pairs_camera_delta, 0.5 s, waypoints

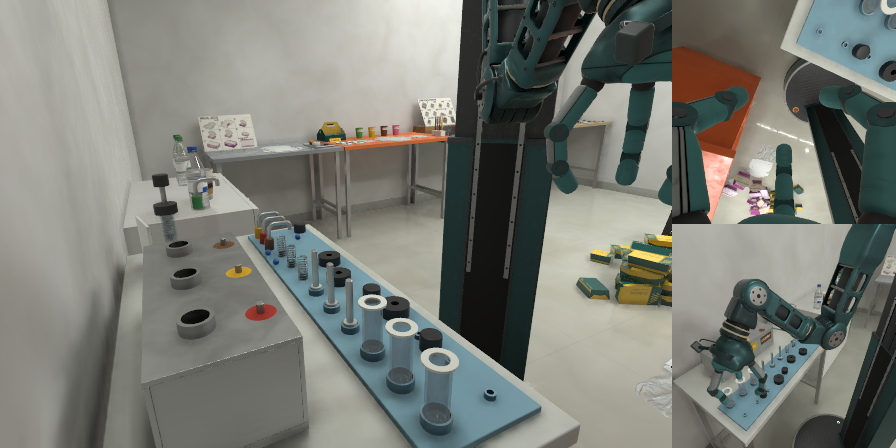R 288 -45 390, 4 95 31, -32 -28 91, 76, tips 0 -47 153, 40 23 153, -40 23 153. Base. Camera 376, -4 -95 -31

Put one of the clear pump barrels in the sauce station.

position x=+0 y=+0 z=+1 rotation rx=-0.1 ry=+0.0 rz=+0.1 grip=+1 thumb thumb_x=+0 thumb_y=+0 thumb_z=+0 index index_x=+0 index_y=+0 index_z=+0 middle middle_x=+0 middle_y=+0 middle_z=+0 | base forward=+0 left=+0 turn_left=-16.7
